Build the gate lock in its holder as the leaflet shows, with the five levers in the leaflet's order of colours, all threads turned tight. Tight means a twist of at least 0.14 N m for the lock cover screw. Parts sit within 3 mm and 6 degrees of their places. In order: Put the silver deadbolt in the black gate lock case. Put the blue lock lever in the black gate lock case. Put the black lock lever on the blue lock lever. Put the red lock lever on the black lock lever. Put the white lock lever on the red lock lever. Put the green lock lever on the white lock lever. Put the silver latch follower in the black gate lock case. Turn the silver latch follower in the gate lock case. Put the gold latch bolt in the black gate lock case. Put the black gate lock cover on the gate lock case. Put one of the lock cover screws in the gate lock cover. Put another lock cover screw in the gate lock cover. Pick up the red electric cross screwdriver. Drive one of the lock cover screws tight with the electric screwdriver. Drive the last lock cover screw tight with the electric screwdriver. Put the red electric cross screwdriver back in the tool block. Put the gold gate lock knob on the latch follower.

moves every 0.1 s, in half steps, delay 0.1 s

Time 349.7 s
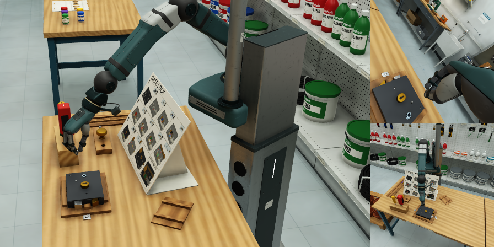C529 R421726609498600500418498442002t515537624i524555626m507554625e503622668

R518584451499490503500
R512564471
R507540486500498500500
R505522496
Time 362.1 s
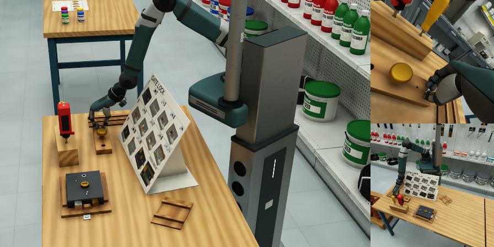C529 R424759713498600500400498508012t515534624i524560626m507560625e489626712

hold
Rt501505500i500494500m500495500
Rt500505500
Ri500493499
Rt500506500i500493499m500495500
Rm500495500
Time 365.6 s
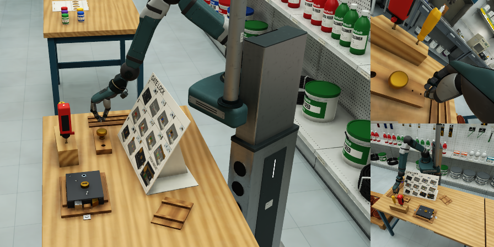C529 R426748711498600500400498507000t515538625i524553626m506554625e495617711

R573424456499490498500
R579420451499488498500
R578424443499486498500
R573432432499482498500
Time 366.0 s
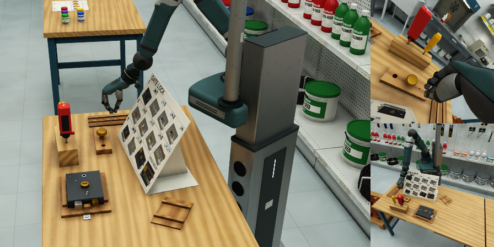C529 R440733703498600500400498500000t515538625i524553626m506554625e511603706

R560448411499476498500
R546468393499472498500
R525490381499470498500
R503508375499470498500
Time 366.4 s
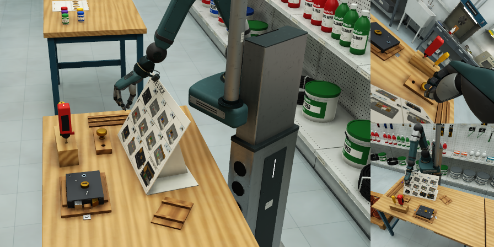C529 R453722686498600500401498484000t515538625i524553626m506554625e527595701

R469522383499474498500
R442530394498482501500
R422538405498488501500
R413540413498490501500
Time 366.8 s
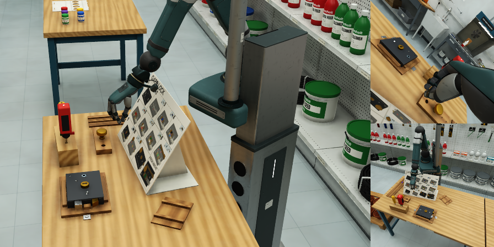C529 R448725663498600500406499466000t515538625i524553626m506554625e520599692

R409540419500492500500
R409540419498492501500
R412540416498492501500
R414540415498492501500
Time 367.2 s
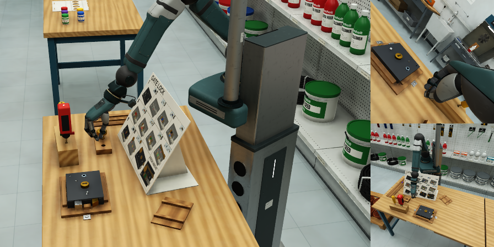C529 R429734646499600500408499460000t515538625i524553626m506554625e505612683

R418540415499494503500
R425538421499494503500
R444536441
R467532464499498503500
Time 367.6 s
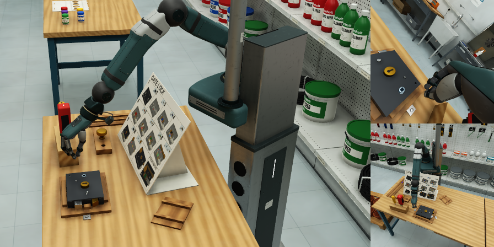C529 R411743627499600500411499455000t515538625i524553626m506554625e493632673

R486526482
R495518493
R499510498
hold
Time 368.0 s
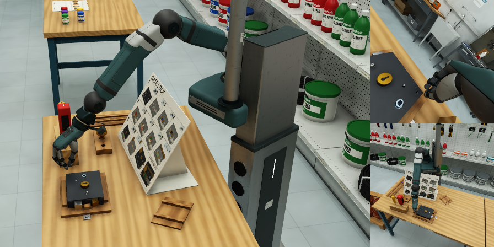C529 R408748624499600499411498454000t515538625i524553626m506554625e491637671

R500500500500500500500
hold
R502500499
R510504493500498500500
R516508487500496500500
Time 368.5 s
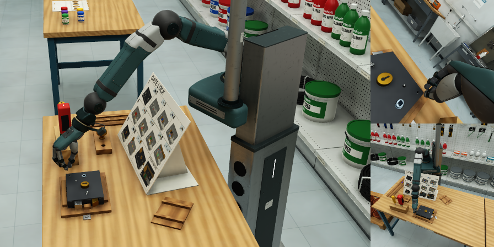C529 R408748624499600499411498454000t515538625i524553626m506554625e491637671

R514512487
R510514493500498500500
hold
hold
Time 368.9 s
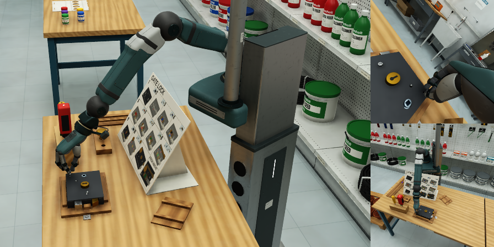C529 R411751622499600499412498452000t515538625i524553626m506554625e491637670

R500500500
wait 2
R500502500
R502504499
R502504499
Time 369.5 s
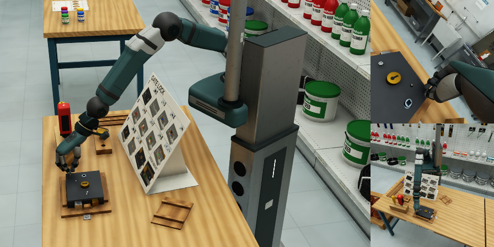C529 R411751622499600499412498452000t515538625i524553626m506554625e491638669

R500504500
hold
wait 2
R501500502
R501502502
